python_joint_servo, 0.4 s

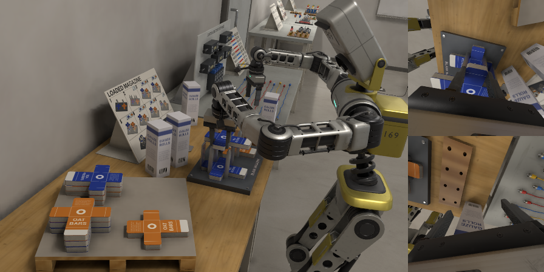R joints 106 77 -100 97 -86 95 -4, 410 -430 168, 0 0 -100, 40 -92 0, 110. L joints 85 32 -76 88 -87 92 -41, 485 100 162, -2 -20 -98, 99 -12 0, 45. Torso joints 429. Base. Camera 358 1423 771, 13 -91 -40, -98 -18 9
right.servo_j([1.841, 1.348, -1.746, 1.694, -1.501, 1.652, -0.070])
right.gripper.move(0.110)
left.servo_j([1.479, 0.556, -1.327, 1.539, -1.521, 1.610, -0.710])
left.gripper.move(0.045)
torso.move(0.429)
base.move(0.000, 0.000, 0.000)

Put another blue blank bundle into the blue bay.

left.servo_j([1.456, 0.556, -1.336, 1.537, -1.537, 1.587, -0.716])
left.gripper.move(0.032)
